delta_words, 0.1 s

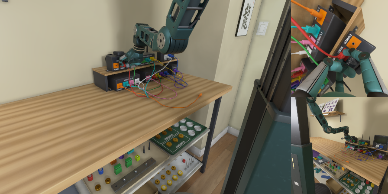R -115 228 932, -55 60 59, -41 -80 43, 27, tips 0 29 107, 16 9 152, -15 8 151. Base. Camera 370, 0 42 91, 100 -1 0

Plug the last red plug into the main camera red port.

R left 5 up 2 away 5 tipnear 3 cw 1 tipright 3 close 14t500500499i481489489m518490490 B500500500
